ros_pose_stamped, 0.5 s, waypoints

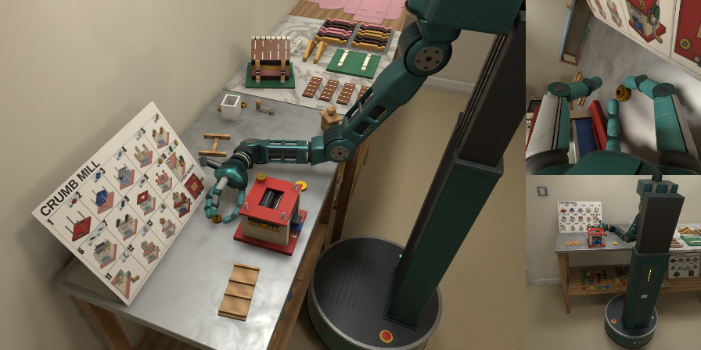R 477 368 886, -1 90 -44, 1 -44 -90, 39, tips 0 -28 152, 24 14 153, -24 14 153. Base. Camera 89 965 1700, 28 -67 -69, -92 -39 0
pose: {position: {x: 0.4773, y: 0.3683, z: 0.8855}, orientation: {x: -0.848, y: -0.007, z: 0.004, w: 0.531}}
gripper: {position: 0.0390}
thumb: {thumb_x: 0.0000, thumb_y: -0.0283, thumb_z: 0.1522}
index: {index_x: 0.0239, index_y: 0.0138, index_z: 0.1529}
middle: {middle_x: -0.0238, middle_y: 0.0138, middle_z: 0.1527}
base: {forward: 0.0000, left: 0.0000, turn_left: 0.000}

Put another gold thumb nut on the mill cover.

pose: {position: {x: 0.4771, y: 0.3682, z: 0.8812}, orientation: {x: -0.848, y: -0.007, z: 0.003, w: 0.530}}
gripper: {position: 0.0307}
thumb: {thumb_x: 0.0000, thumb_y: -0.0233, thumb_z: 0.1522}
index: {index_x: 0.0180, index_y: 0.0101, index_z: 0.1519}
middle: {middle_x: -0.0185, middle_y: 0.0108, middle_z: 0.1525}
